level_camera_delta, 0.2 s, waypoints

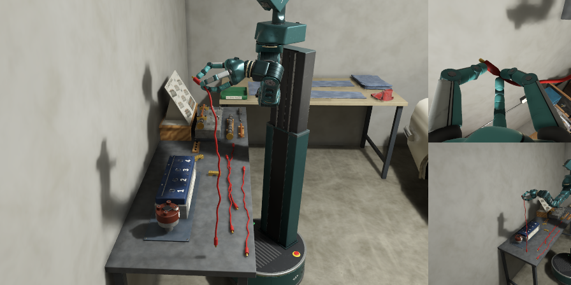R -40 374 1219, -93 31 -21, 36 56 -75, 21, tips 0 -35 152, 9 5 152, -10 5 152. Base. Camera 1069, 0 44 90, 100 1 0

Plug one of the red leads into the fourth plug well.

R490504497500500499485t500500500i486492492m514491491 B497500504
